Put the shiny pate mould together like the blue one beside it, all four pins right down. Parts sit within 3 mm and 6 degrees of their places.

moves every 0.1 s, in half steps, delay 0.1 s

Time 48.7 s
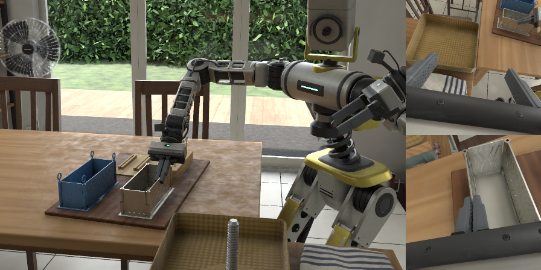C517 R470640584482562424403500523002e498572688 L575570501422562510517504598110e661593506

hold
hold
hold
R500496500
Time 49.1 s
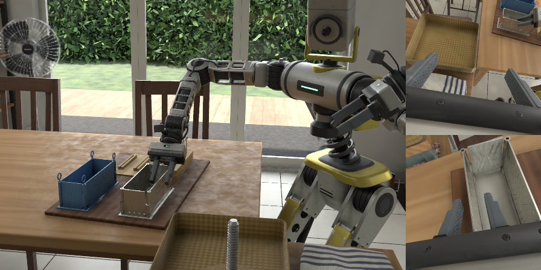C517 R470640584482563424403500523035e498572687 L575570501422562511517504598110e661593506

R500492504
R502482514
R505466527
R511454549
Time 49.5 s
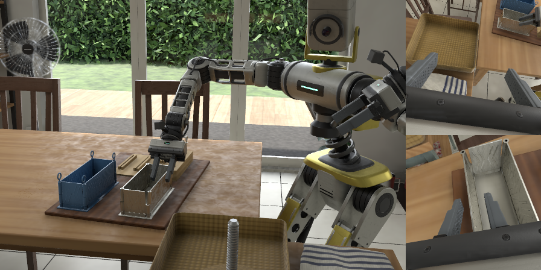C517 R470636587482563424403500523035e499570691 L575570501422562511517504598110e661593506

R515450573502498501500
R518452590
R519458597
R520466600
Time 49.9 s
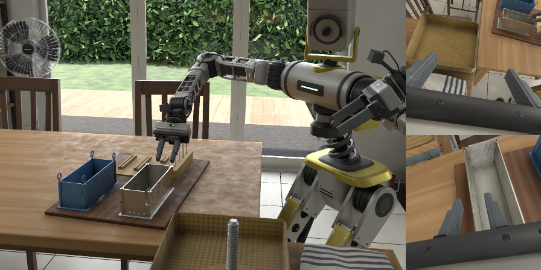C517 R474626605482563425403500523035e510569710 L575570501422562511517504598110e661593506

R519472603
R520480606503500499500
R521488607
R520492606
